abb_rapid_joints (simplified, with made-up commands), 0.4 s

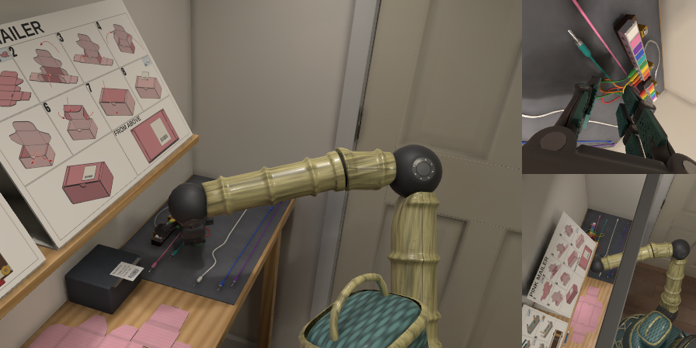R joints 157 27 51 110 -75 -85 4, 675 -149 48, 49 -42 -76, 67 -38 64, 36. Torso joints 97. Base. Camera -118 454 763, 60 -64 -48, -70 -71 6
MoveAbsJ [157.3,26.9,51.0,110.0,-75.3,-85.0,3.7], v10, fine, tool0;
g_MoveTo 36.0;
Set_torso [97.3];
Set_base [0.0,0.0,0.0];

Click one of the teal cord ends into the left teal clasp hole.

MoveAbsJ [152.3,35.2,57.9,108.7,-68.1,-81.2,-24.5], v100, fine, tool0;
